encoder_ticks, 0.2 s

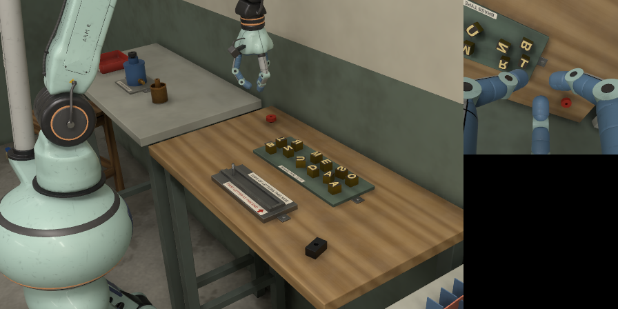R joints 6 12 99 1 61 -90, 455 -45 206, -1 1 -100, 11 99 0, 23, tips 0 -23 145, 16 9 144, -16 9 144. Torso joints 269. Base. Camera -289 -1203 756, 43 76 -48, 85 -53 -8
2115,2185,3172,2062,2746,1022,23,0,-23,145,16,9,144,-16,9,144,269,0,0,2048

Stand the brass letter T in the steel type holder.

2114,2214,3159,2061,2728,1033,36,0,-26,147,22,13,147,-22,13,147,269,0,0,2048
